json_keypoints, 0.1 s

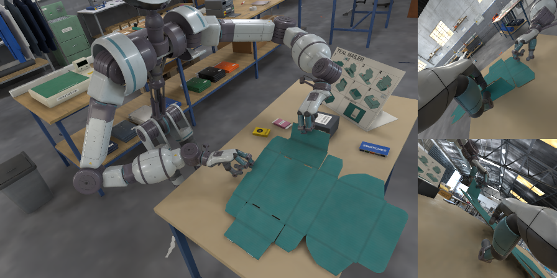R 507 -33 854, 66 27 -71, 66 24 71, 30, tips 24 23 135, 24 93 136, 9 55 93. L 675 163 989, 14 -22 -97, -3 97 -23, 0, tips 27 -47 133, 28 -66 134, 9 -56 79. Base. Camera 1049 -662 1673, -61 52 -60, 73 67 -17
{"right": {"points": [428.6, -65.0, 938.8, 490.6, -38.9, 836.4, 524.0, -26.7, 872.0], "thumb": [24.2, 23.0, 134.7], "index": [24.2, 93.0, 136.1], "middle": [8.6, 54.5, 92.5]}, "left": {"points": [657.5, 189.2, 1105.0, 674.5, 172.7, 986.9, 675.2, 153.2, 991.5], "thumb": [26.8, -47.1, 133.0], "index": [28.0, -65.6, 134.2], "middle": [8.6, -55.7, 78.6]}, "base": [0.0, 0.0, 0.000]}

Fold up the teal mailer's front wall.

{"right": {"points": [449.7, -65.5, 943.0, 511.7, -39.5, 840.5, 545.2, -27.3, 876.3], "thumb": [24.4, 22.9, 134.1], "index": [24.4, 93.3, 135.9], "middle": [8.7, 54.5, 92.6]}, "left": {"points": [657.7, 189.1, 1105.1, 674.6, 172.7, 987.0, 675.3, 153.2, 991.5], "thumb": [29.8, -58.9, 127.2], "index": [30.4, -54.6, 127.0], "middle": [8.6, -56.2, 79.0]}}
